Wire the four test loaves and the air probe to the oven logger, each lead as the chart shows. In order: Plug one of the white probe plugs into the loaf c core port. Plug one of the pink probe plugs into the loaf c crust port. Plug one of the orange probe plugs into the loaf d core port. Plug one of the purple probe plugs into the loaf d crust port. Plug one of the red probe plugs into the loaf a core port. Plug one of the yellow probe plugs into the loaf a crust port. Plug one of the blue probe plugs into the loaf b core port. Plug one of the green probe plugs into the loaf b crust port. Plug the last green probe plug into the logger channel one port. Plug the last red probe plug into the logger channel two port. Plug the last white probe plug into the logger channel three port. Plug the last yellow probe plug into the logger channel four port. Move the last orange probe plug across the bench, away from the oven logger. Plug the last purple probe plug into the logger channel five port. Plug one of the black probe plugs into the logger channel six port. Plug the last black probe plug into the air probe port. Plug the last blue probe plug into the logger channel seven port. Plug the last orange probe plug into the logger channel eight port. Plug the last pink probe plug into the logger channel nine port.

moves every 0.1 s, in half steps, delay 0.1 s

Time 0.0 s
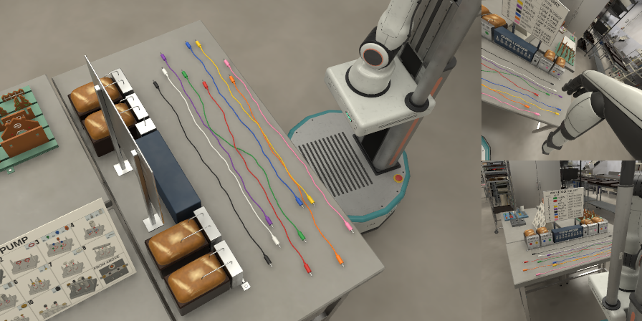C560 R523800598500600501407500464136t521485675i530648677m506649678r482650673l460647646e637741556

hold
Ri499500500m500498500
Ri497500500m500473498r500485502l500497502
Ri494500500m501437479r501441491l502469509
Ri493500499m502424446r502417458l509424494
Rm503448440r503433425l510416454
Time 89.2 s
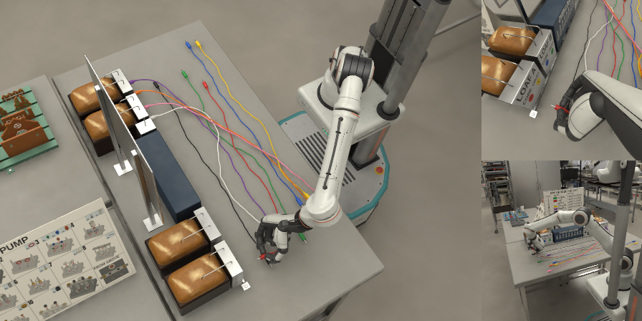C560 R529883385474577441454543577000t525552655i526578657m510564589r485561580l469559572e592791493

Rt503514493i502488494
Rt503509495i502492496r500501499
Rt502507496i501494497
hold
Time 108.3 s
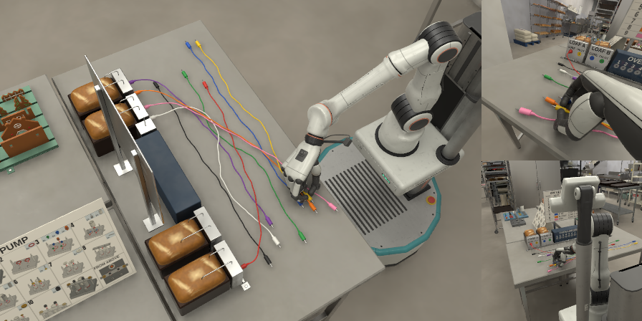C560 R571894445521590462424490435000t525552655i526580657m509562598r486558587l470557579e657778515

R500476500m500500496r500501496l500501497
R500472500m500500496r500501496l501501497
R500472502m500500496r500501496l501501497
R500482502m500501496r500501497l500501497
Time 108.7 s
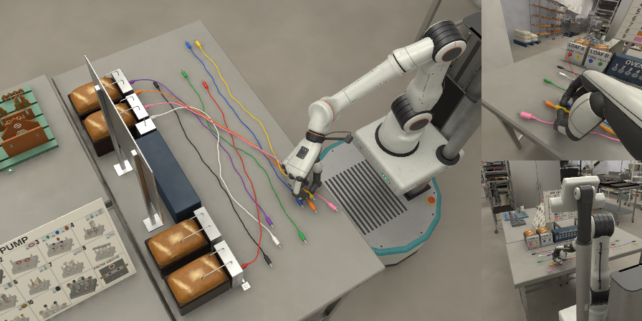C560 R571889445521590462424490435000t525552655i527580657m509562593r486560583l470558575e661777516

hold
Rm500502498r499501498l500501498
hold
hold
hold
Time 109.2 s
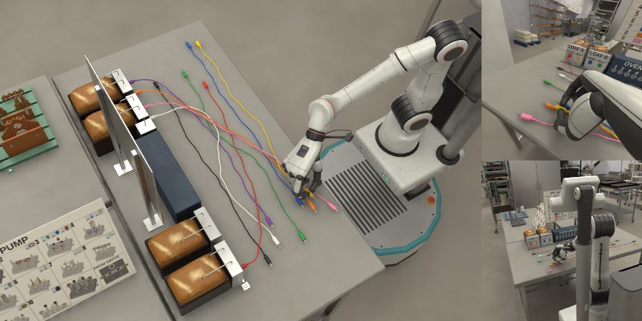C560 R571888445521590462424490435000t525552655i527580657m509564589r485561580l469560572e661777517

hold
R502500500
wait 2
R500498500
hold
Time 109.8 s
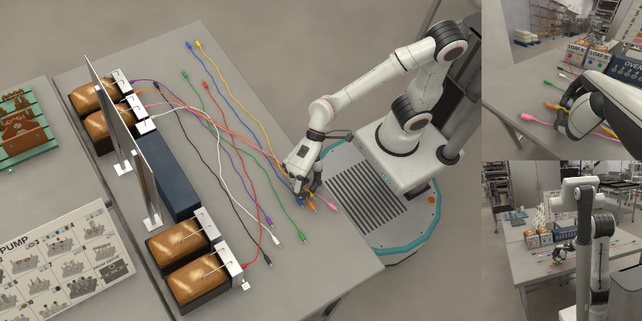C560 R571888445521590462424490435000t525552655i527580657m509564589r485561580l469560572e661777516

hold
hold
R498480498498502500500
R494462494498504498500
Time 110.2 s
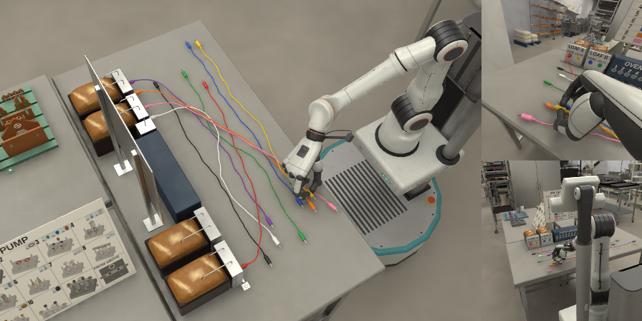C560 R570885444521590461424490436000t525552655i527580657m509564589r485561580l469560572e662777517

R482460482498514494500
R467470469498526490500
R463482463496532490500t501510495i501491495
R467492465496534490500t501512494i501489494
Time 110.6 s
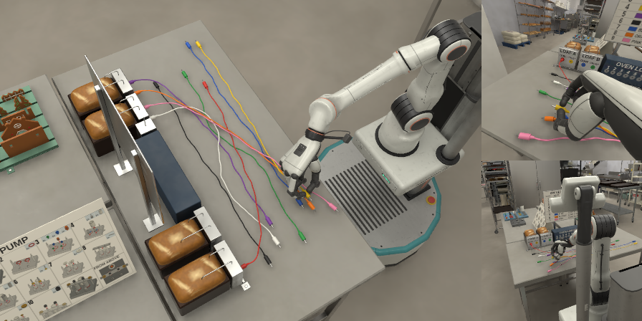C560 R563880437519587455412495453000t525552655i526580657m509564589r485561580l469560572e662777517

R469498469496534490500t502513494i502488494
R471500471496534490500t502515493i503486493
R473500473496536490500t502516492i503485492
R475500474496534490500
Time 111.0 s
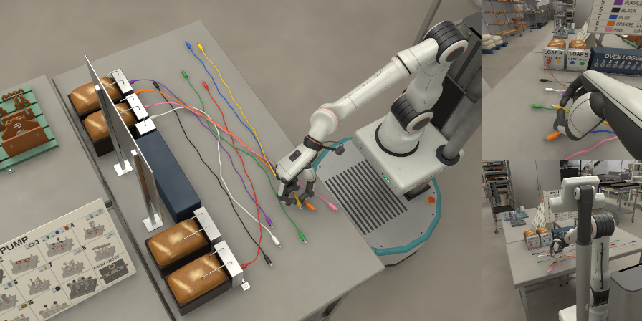C560 R558880431515584449404501473000t525553655i527580657m509564589r485561580l469560572e660778515

R478500476496532492500
R480500478498530492500
R484500480498526492500
R486500484498522494500
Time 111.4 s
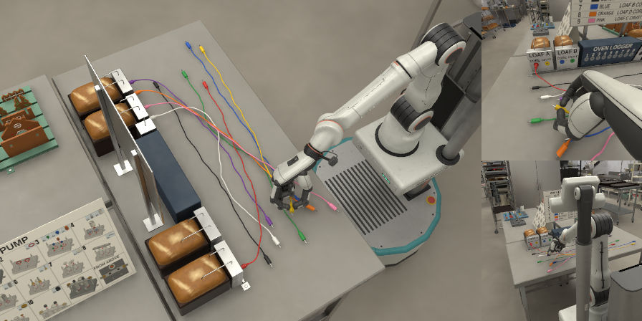C560 R553880426510582444400508495000t525553655i526580657m509564589r485561580l469560572e658778513

R486500484498522494500
R488500486498522494500
R486500486496522494500
R486500486496520494500
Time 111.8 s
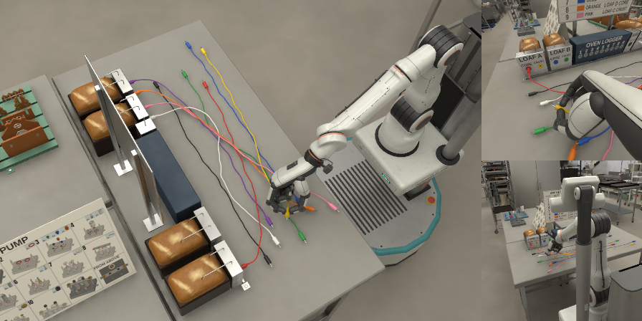C560 R549880422504580441401513511000t525553655i526580657m509564589r485561580l469560572e656778511

R486500484498522492500
R484500482498526492500
R480498480496530490500
R478500478496532490500
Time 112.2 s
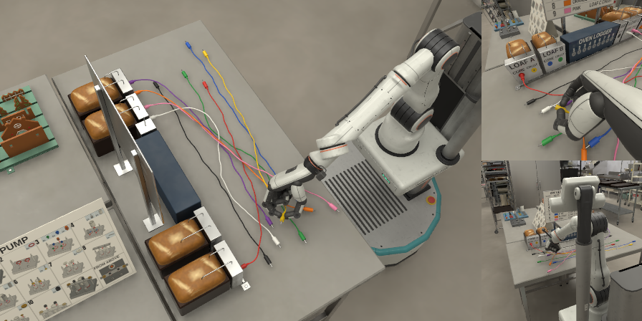C560 R545880417498579438406520529000t525553655i526580657m509564589r485561580l469560572e652779508

R478498476496532490500
R477500474496534490500
R475500472496534488500
R475500470496534488500
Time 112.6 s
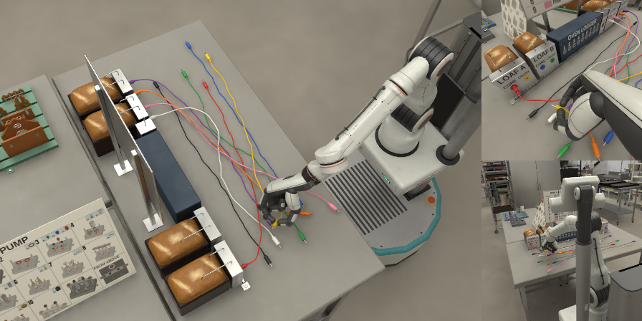C560 R539880412489577437418529550000t525553655i526580657m509564589r485561580l469560572e646781501

R475500470496534488500
R471500469496534488500
R469502469496532490500
R465504465496532490500
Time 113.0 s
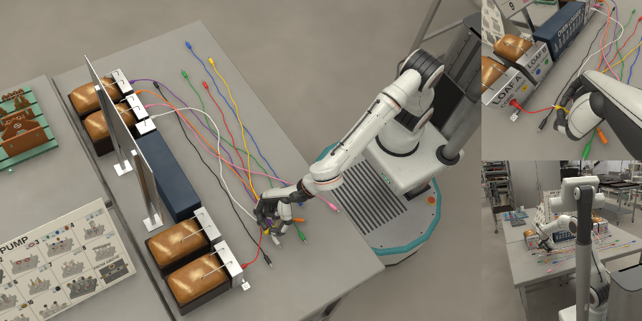C560 R532880405480576439437537568000t525553655i526580657m509564589r485561580l469560572e639785492

R463506463496532490500
R463510469496524492500
R468512477498516494500
R480506488498508498500
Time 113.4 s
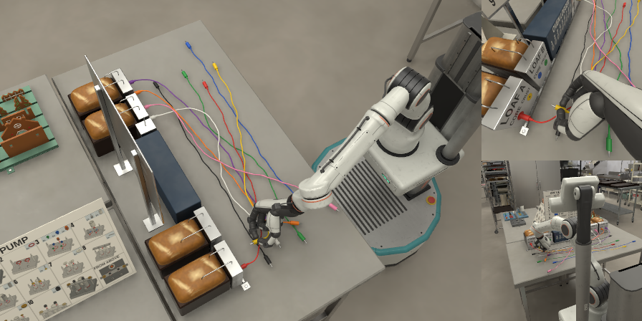C560 R523883397473577442454543578000t525553655i526580657m509564589r485561580l469560572e630793482

R492500496
Rt502515492i502486492m500500499r500501499
Rt502511494i502490494
Rt501507496i501493496
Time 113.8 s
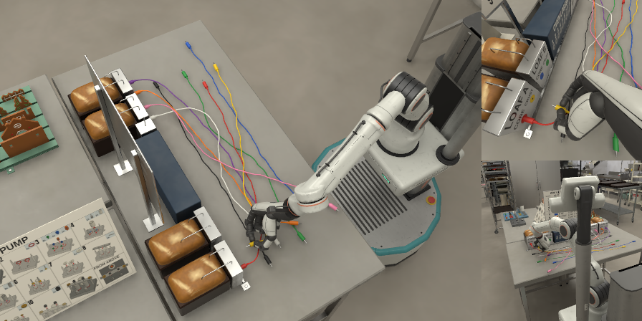C560 R523883397473576442454543578000t525553655i526580657m509564589r486561579l469560572e629794481

hold
hold
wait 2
R500496504
hold
